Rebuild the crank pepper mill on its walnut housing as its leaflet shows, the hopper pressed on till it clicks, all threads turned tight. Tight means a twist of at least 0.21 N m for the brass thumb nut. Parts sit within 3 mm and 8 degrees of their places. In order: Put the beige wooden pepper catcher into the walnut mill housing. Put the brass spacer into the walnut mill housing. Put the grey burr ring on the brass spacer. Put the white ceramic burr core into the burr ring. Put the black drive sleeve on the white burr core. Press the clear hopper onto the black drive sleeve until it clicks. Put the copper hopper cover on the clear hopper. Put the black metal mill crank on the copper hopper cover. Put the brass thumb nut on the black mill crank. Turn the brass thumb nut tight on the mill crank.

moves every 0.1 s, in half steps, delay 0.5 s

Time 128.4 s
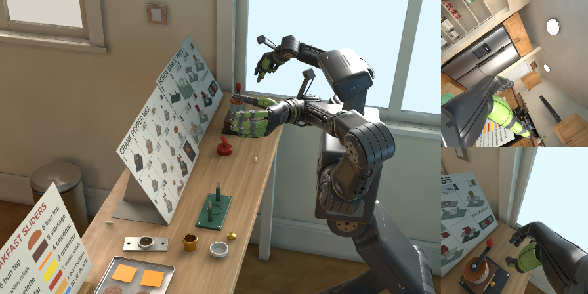C533 R538767777456590501502500600030t515524625i524569626m507569625r490540566l479539559e627755751 L509686573401484504502509600096t515512623i521394624m504394625r487393622l472396602e580683527

hold
hold
hold
R496498493
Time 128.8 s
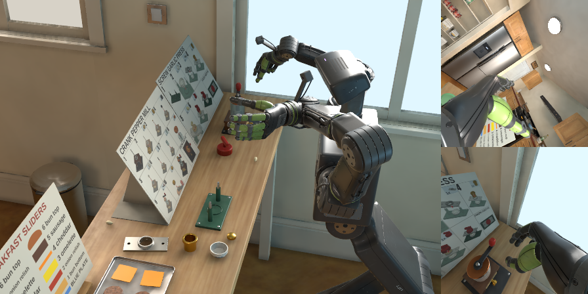C533 R538767776456590501503500600030t515524625i524569626m507569625r490540566l479539559e628755750 L508686572401484504502509600096t515512623i521394624m504394625r487393622l472396602e580682528

R495500472500492497500t500495500i500506500m500506500
R489500445500484494500
R479498417500476494500
R471498400502468493500
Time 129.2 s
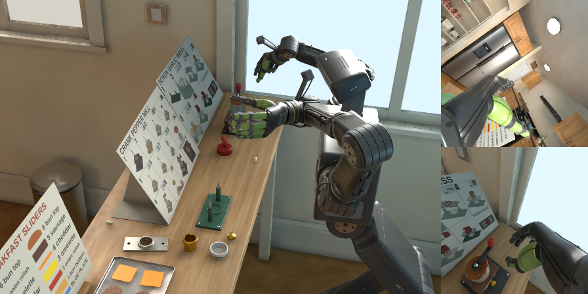C533 R538767776456590501503500600030t515524625i524569626m507569625r490540566l479539559e628755750 L509686572401484504502509600096t515512623i521394624m504394625r487393622l472396602e580682528

R460498389502464490500
R447498384502460490500
R437496385502460490500
R432496388504462490500
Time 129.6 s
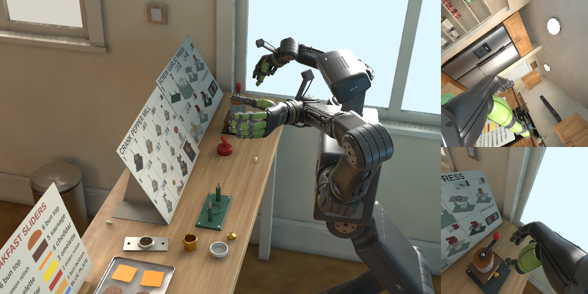C533 R536767768458591498495500600039t515520625i524574626m507574625r490540566l479539559e627755751 L509686572401484504502509600096t515512623i521394624m504394625r487393622l472396602e580682528

R432496388504464490500
R437498385503464492500
R445504381503468494500e388468493
R452508377504470496500e387464483
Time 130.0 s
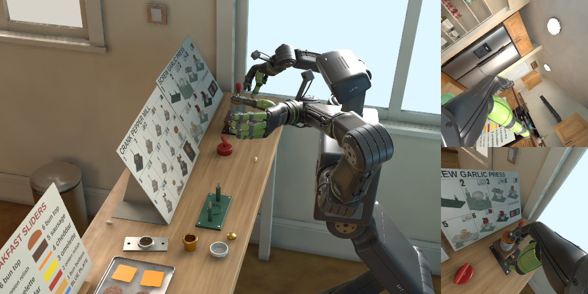C533 R526767741467594488464500593041t515519625i524575626m507575625r490540566l479539559e614750755 L509686572401484504502509600096t515512623i521394624m504394625r487393622l472396602e580682528

R459510376504470496500e386468473
R465514376504470493500e386472465
R473520376504472493500
R484524374504472496500
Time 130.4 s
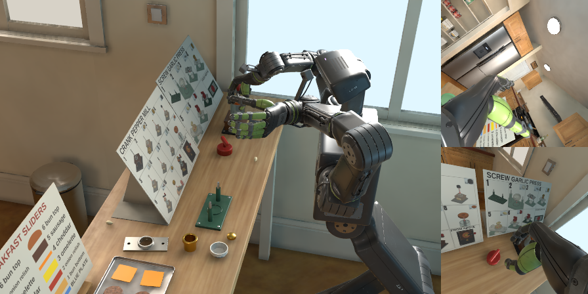C533 R512768717477596484442500581041t515519625i524575626m507575625r490540566l479539559e589744756 L508686572401484504502509600096t515512623i521394624m504394625r487393622l472396602e580682528

R496528374506470497500
R503532376506470497500e403490427
R510536377504470496500e410494420
R515538377504470496500e414500410
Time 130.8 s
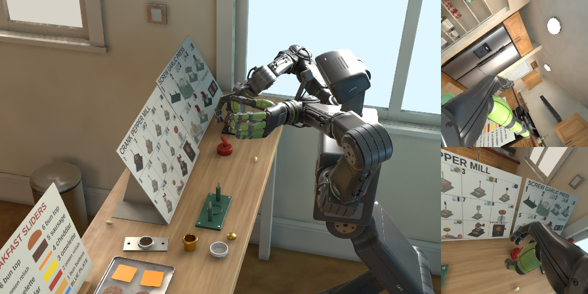C533 R504771690485597484425500567041t515519625i524575626m507575625r490540566l479539559e563737748 L508686572401484504502509600096t515512623i521394624m504394625r487393622l472396602e580682528

R525542382506466497500e424504406
R531542385509464497500
R531544385509462497500
R522546382507462499500
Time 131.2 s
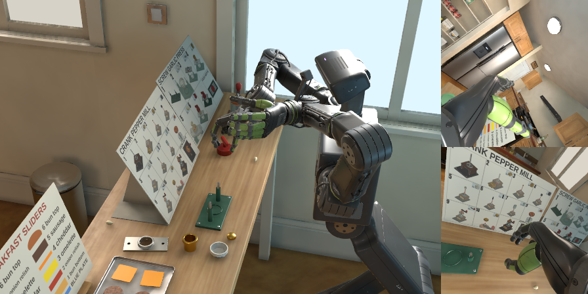C533 R504777666490598485414499551041t515519625i524575626m507575625r490540566l479539559e547736737 L508686572401484504502509600096t515512623i521394624m504394625r487393622l472396602e580682528

R510544383507462499500e458516396
R497542387507464499500e470514399
R491538401508468500500
R489534416506472500500
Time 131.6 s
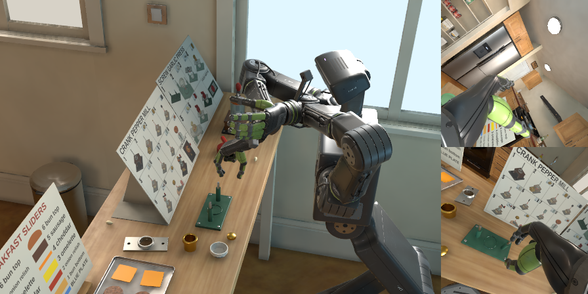C533 R509787641496599490404499528041t515519625i524575626m507575625r490540566l479539559e529736717 L508686572401484504502509600096t515512623i521394624m504394625r487393622l472396602e580682528

R490528438504478502500
R493520455501486501500e495524463
R495510477499492501500e497520486
R499502496e500512494
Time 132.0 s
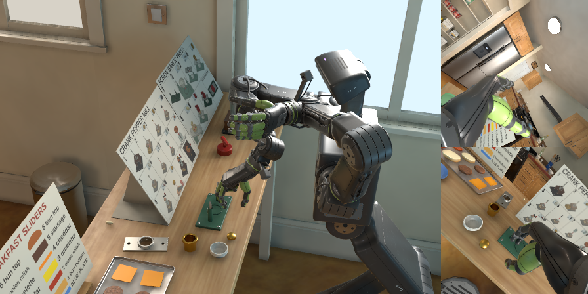C533 R510796615500600496400500501041t515519625i524575626m507575625r490540566l479539559e520740694 L508686572401484504502509600096t515512623i521394624m504394625r487393622l472396602e580682528

R500498503
hold
hold
hold
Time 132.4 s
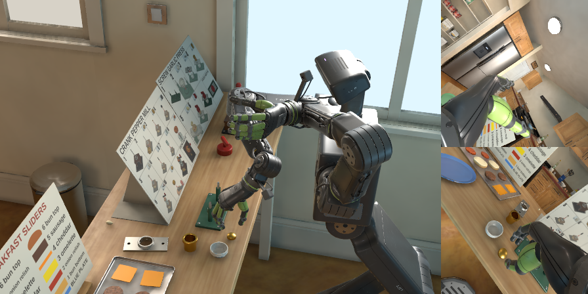C533 R508803602500600499401500486041t515519625i524575626m507575625r490540566l479539559e518744681 L508686572401484504502509600096t515512623i521394624m504394625r487393622l472396602e580682528

R503498503
R504498507
R504498507
hold
hold
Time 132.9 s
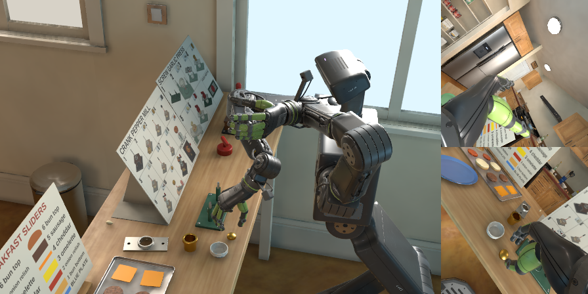C533 R508803602500600499401500486041t515519625i524575626m507575625r490540566l479539559e517746681 L508686572401484504502509600096t515512623i521394624m504394625r487393622l472396602e580682528

hold
R503516500e499526499
R504532502e500550497
R504538502e501560499
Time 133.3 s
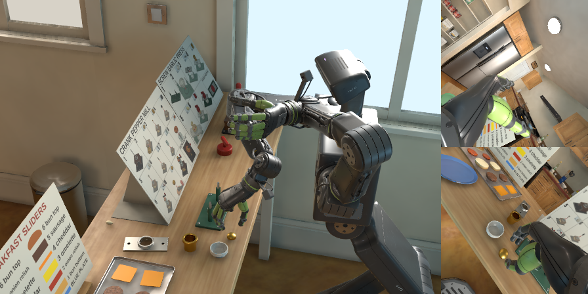C533 R508803603500600499401500486041t515519625i524575626m507575625r490540566l479539559e517746682 L508686572401484504502509600096t515512623i521394624m504394625r487393622l472396602e580682528

R501534501e503558503
R501528501e504548502
R501524501e506540497
R501512501
hold
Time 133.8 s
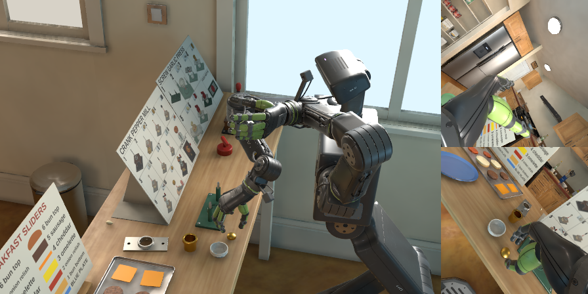C533 R509806603500600499401500486041t515519625i524575626m507575625r490540566l479539559e517751682 L508686572401484504502509600096t515512623i521394624m504394625r487393622l472396602e580682528

hold
hold
Rt500507500i500493500m500495500
hold
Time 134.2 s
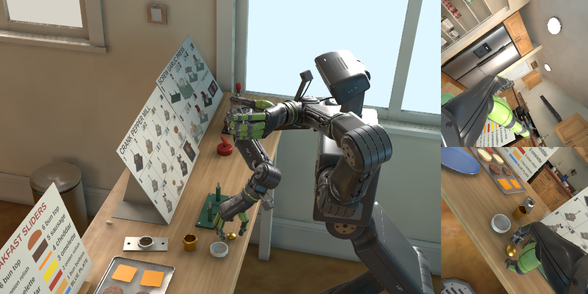C533 R509814603500600499401500486041t515519625i524575626m507575625r490540566l479539559e518762682 L508686572401484504503509600096t515512623i521394624m504394625r487393622l472396602e580682528

Rt500507500i500493500m500495500
Rt500506500i500493500m500495500
Rt500505500i500493500m500495500
Rt500505500i500493500m500495500
Rt500500499i499498499m500495500
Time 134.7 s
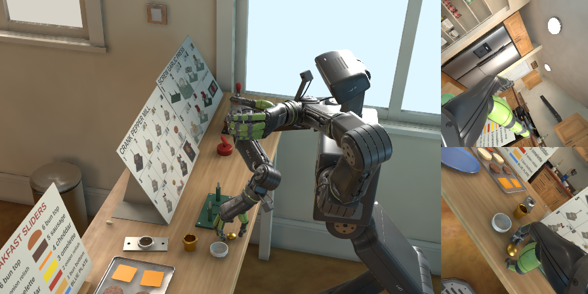C533 R509814603500600499401500486032t515524625i524570626m507572625r490540566l479539559e518762682 L508686572401484504502509600096t515512623i521394624m504394625r487393622l472396602e580682528

Rm500495500
Rt501508498i499493498m500498499
Rt501515497i499491498m500498498r500500497l500501498
Rl501500497
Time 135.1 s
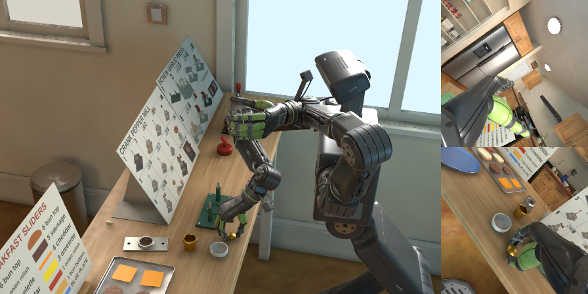C533 R509814603500600499401500486022t515528625i525564627m507566625r490540566l479539559e518762682 L508686572401484504502509600096t515512623i521394624m504394625r487393622l472396602e580682528

Rm500497498
R501492501t502512497m499496499r500500497l501500497
R503482503t503512497
R503470511r500500497l500500498
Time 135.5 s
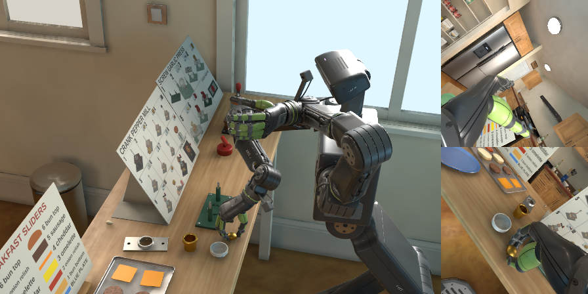C533 R509814603500600499401500486021t514528625i524563626m507565625r490540566l479539559e518762682 L508686572401484504502509600096t515512623i521394624m504394625r487393622l472396602e580682528

R501460524r500500497l500500498
R502450542
R504442560r500501497l500501498
R504440574
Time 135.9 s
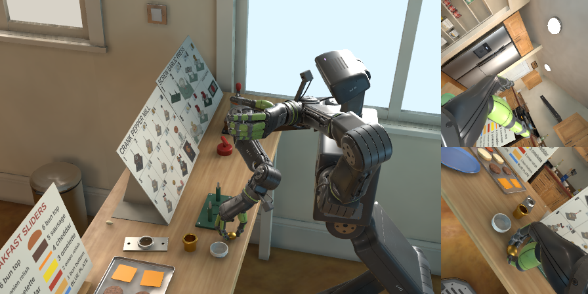C533 R509813603500600499401500486020t514529625i524563626m506565625r490540562l480539556e518762682 L508686572401484504502509600096t515512623i521394624m504394625r487393622l472396602e580682528

R504444588t502513496i498491497m500496498e518464588
R502450598t502515496i498490497m500495498r499501499l500501499e529466597 Le500502500
R498452602t502516496i498489497m500494498r499501499e539474604
R489454602l500501499e551476603
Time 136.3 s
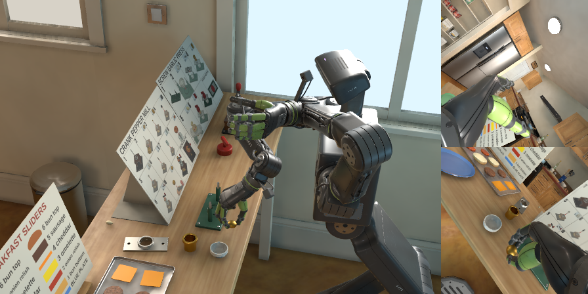C533 R509804609500600499401499486020t514529625i524563626m506565625r491540559l479539553e518758687 L508686572401484504502509600096t515512623i521394624m504394625r487393622l472396602e580682528

R482460603t502516495r500501499l500501499
R479462603t502514496i498491497m500496498
R484464604t502512497i499492498m501497499r500501499
R491468606
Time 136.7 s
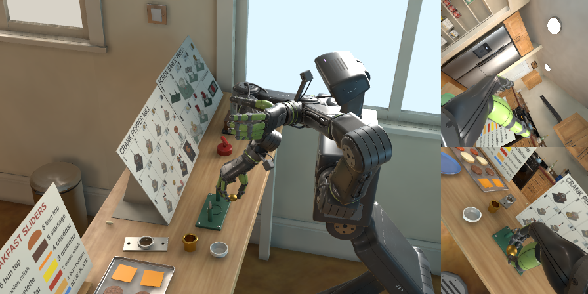C533 R510792628499600498401499486020t514529625i524563626m506564625r490541557l479541552e522752705 L508686572401484504503509600096t515512623i521394624m504394625r487393622l472396602e580683528

R499472606i499491498
R505476606i498491497m500496498
R509478608
R513480609
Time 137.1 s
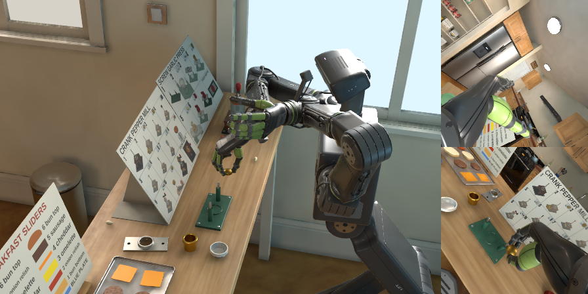C533 R506784651499600498401499486019t514529625i524563626m506564625r490542556l478542551e535748728 L508686572401484504503509600096t515512623i521394624m504394625r487393622l472396602e580682528

R519484607t502514496
R525488607
R529490605t502515496i498490498m499495499
R529490605i498490497m499495498
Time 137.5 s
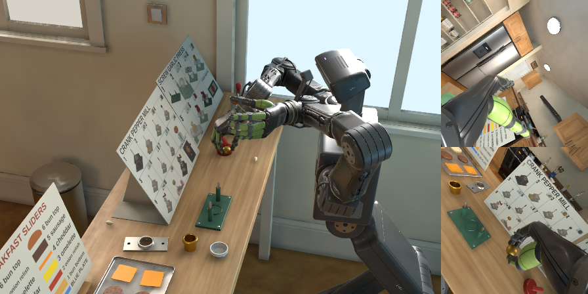C533 R506778674499600499401499486020t514529625i525563626m507565625r490543556l478542551e556748746 L508686572401484504503509600096t515512623i521394624m504394625r487393622l472396602e580682528

R523490605t503516495i498489497m500494498
R516492606t503515496i498490497m500495498
R512492608501500499500t503516495m500495498
R507490609e548502495
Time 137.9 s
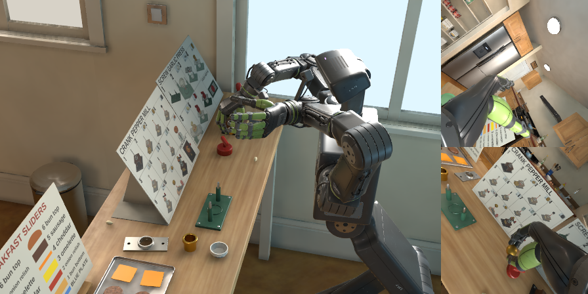C533 R511776698499600499401499486020t514529625i525563626m507565625r490543556l478542551e581749755 L508686572401484504503509600096t515512623i521394624m504394625r487393622l472396602e580682528

R506490608i498489496e535504497
R503492605e523502498
R502494603e513500499
R504496596e506502500
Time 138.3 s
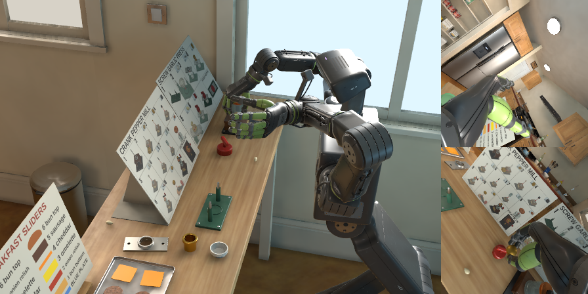C533 R516774721499600499401499486019t514529625i525563626m506564625r490543556l478542551e603748757 L509686572401484504503509600096t515512623i521394624m504394625r487393622l472396602e580682528

R504500582
R501502565
R500504550
R501502530
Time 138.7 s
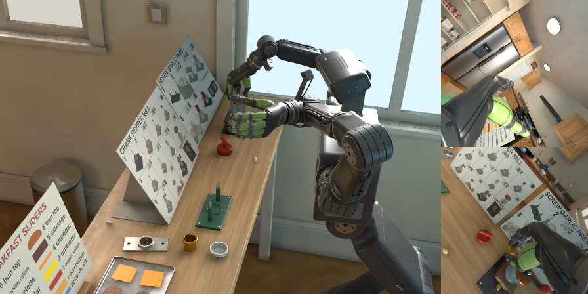C533 R518772747499600499401499486019t514529624i525563626m506564625r490543556l478542551e612748755 L509686572401484504502509600096t515512623i521394624m504394625r487393622l472396602e580682528

R500498511
hold
hold
R500498497
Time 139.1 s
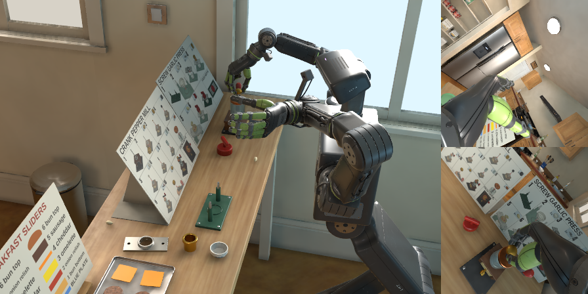C533 R518773762499600499401499486019t514529624i525563626m506564625r490543556l478542551e611748755 L509686572401484504502509600096t515512623i521394624m504394625r487393622l472396602e580682528

hold
hold
R499498496
hold
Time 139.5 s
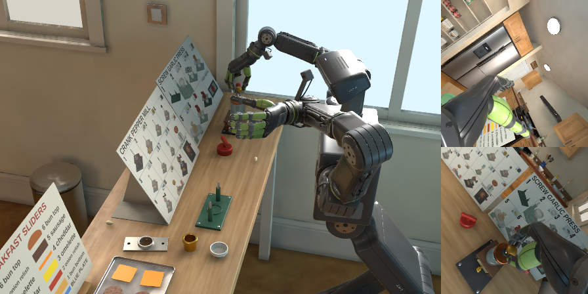C533 R519773764499600499401499486019t514529624i525563626m506564625r490543556l478542551e611748756 L509686572401484504502509600096t515512623i521394624m504394625r487393622l472396602e580682528

R499498496
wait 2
R497502497
R497506497
R497508497
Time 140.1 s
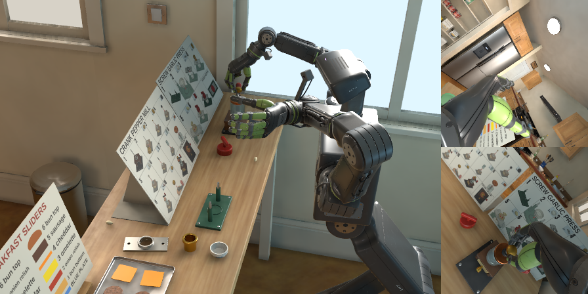C533 R519773764499600499401499486019t514529624i525563626m506564625r490543556l478542551e611748756 L509686572401484504502509600096t515512623i521394624m504394625r487393622l472396602e580682528

R499506499
R500504500
R500502500
R500500497
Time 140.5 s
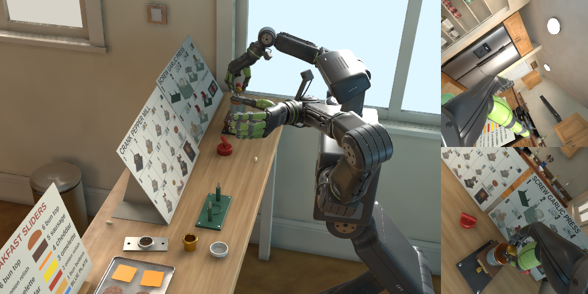C533 R518774764499600499401499486019t514529624i525563626m506564625r490543556l478542551e611748756 L509686572401484504502509600096t515512623i521394624m504394625r487393622l472396602e580682528

R500498494
R497498494
R496498496
R496498498
